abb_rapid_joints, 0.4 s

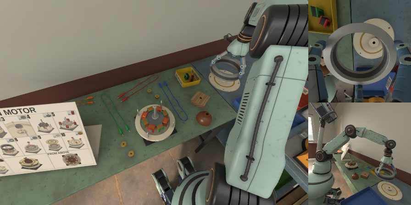R joints 48 34 69 9 70 70, 398 -432 148, 0 1 -100, -51 -86 -1, 142, tips 0 -89 142, 78 45 142, -77 44 142. Torso joints 163. Base. Head -25 55. Camera 47 179 623, 52 -24 -82, -42 -91 0
MoveAbsJ [47.7,33.8,68.8,9.2,70.2,70.0], vmax, fine, tool0;
g_MoveTo 142.1;
Set_thumb [0.0,-88.8,141.8];
Set_index [77.6,44.6,141.6];
Set_middle [-76.9,44.0,141.9];
Set_torso [163.5];
Set_base [0.0,0.0,0.0];
Set_head [-25.0,54.9];

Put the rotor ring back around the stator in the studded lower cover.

MoveAbsJ [44.0,19.9,80.3,8.7,72.4,74.3], vmax, fine, tool0;
Set_thumb [0.0,-37.7,147.9];
Set_index [7.0,4.7,140.8];
Set_middle [-7.7,4.6,140.3];
Set_head [-25.2,54.9];
